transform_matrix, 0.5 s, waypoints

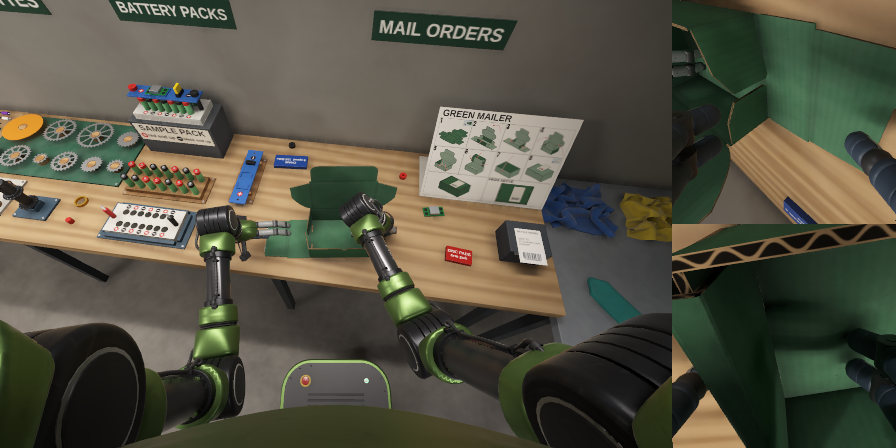R 556 -116 20, 26 4 -97, 4 100 5, 85, tips 0 -52 145, 12 51 146, -12 51 147. L 525 186 76, 32 -65 -69, 13 75 -65, 85, tips 0 51 145, 12 -51 146, -12 -51 146. Base. Head 0 60. Camera 95 0 878, 50 0 -87, 0 -100 0
right matrix: -0.965 0.038 0.258 0.556 0.051 0.998 0.043 -0.116 -0.256 0.054 -0.965 0.020; gripper: 0.085; thumb: 0.000 -0.052 0.145; index: 0.012 0.051 0.146; middle: -0.012 0.051 0.147
left matrix: -0.939 0.130 0.317 0.525 -0.115 0.753 -0.648 0.186 -0.323 -0.645 -0.693 0.076; gripper: 0.085; thumb: 0.000 0.051 0.145; index: 0.012 -0.051 0.146; middle: -0.012 -0.051 0.146
base: 0.000 0.000 0.000
head: 0.001 1.050

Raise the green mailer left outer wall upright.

right matrix: -0.966 0.041 0.256 0.555 0.045 0.999 0.009 -0.115 -0.255 0.020 -0.967 0.007; gripper: 0.090; thumb: 0.000 -0.052 0.146; index: 0.012 0.059 0.147
left matrix: -0.911 -0.011 0.412 0.526 -0.283 0.745 -0.604 0.216 -0.300 -0.667 -0.682 0.068; index: 0.012 -0.050 0.147; middle: -0.012 -0.050 0.146
